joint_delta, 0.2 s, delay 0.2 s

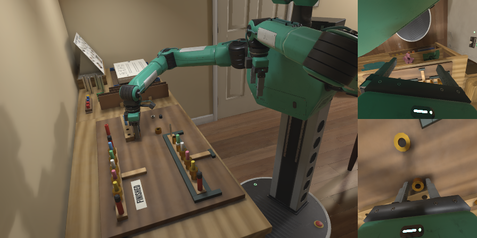R joints 73 67 -81 96 -97 84 -118, 573 -453 44, 0 0 -100, 55 84 0, 47. L joints 113 8 -76 129 118 -88 82, 247 -38 294, -1 0 -100, 67 74 -1, 110. Torso joints 625. Base. Camera 1006 484 678, -51 -70 -50, -78 62 -8

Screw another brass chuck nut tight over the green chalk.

R518502470501504482507477 L502500502498503498499500 T498 B500500500
